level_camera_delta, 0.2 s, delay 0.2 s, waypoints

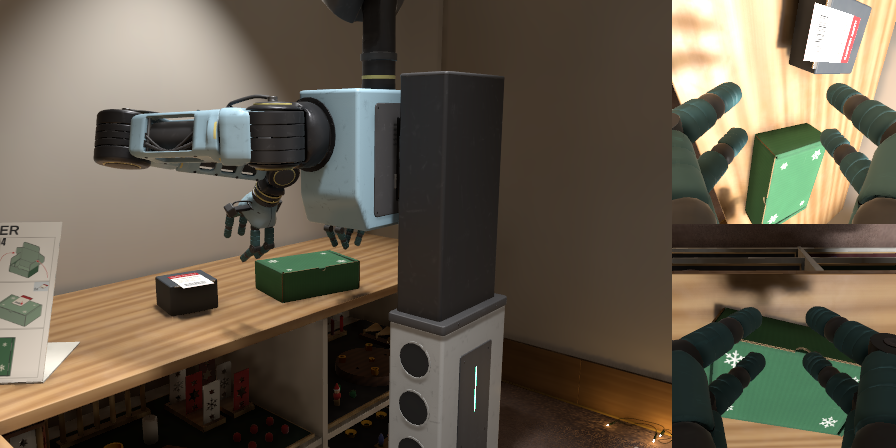R 26 317 1476, 0 100 0, -67 0 -74, 28, tips 18 -22 131, 19 22 131, -19 22 131, -19 -22 131. L -204 278 1273, -42 80 42, -57 -59 57, 56, tips 19 36 131, 19 -36 131, -19 -36 131, -19 36 131. Base. Camera 1230, 0 18 98, 100 0 0

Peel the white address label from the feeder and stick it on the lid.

R503502505499500500501t501499501i500500500m500500500r500500500 L503500505500499501501t500501500i500499500m500500500r500500500
